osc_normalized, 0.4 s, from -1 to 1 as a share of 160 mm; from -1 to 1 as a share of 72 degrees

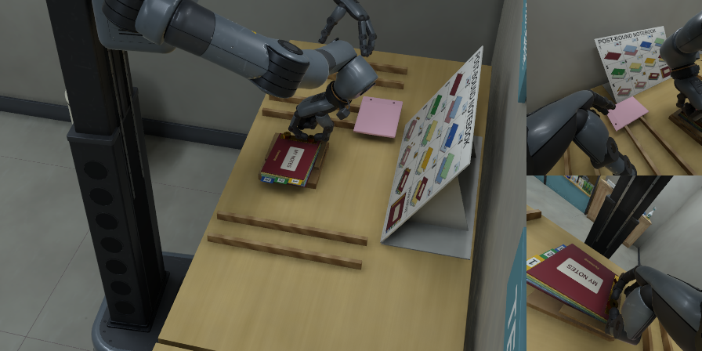R 384 49 46, 1 -1 -100, -98 22 -2, 5, tips 17 30 107, 25 59 108, 6 44 67, -13 41 59. L 435 299 158, -17 -45 -88, -96 27 5, 96, tips 17 12 122, 29 -105 124, 6 -107 125, -18 -107 121. Base. Camera 552 -1443 1288, -14 73 -67, 98 17 -2

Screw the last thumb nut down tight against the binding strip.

[0.033, -0.007, -0.008, 0.006, -0.009, -0.606, 1.00, 0.003, 0.027, -0.007, -0.001, -0.026, -0.010, 0.000, 0.007, -0.018, -0.001, 0.006, -0.015, 0.000, 0.000, 0.000, 0.000, 0.000, 0.000, -1.00, 0.000, 0.000, 0.000, 0.000, 0.000, 0.000, 0.000, 0.000, 0.000, 0.000, 0.000, 0.000, 0.000, 0.000, 0.000]
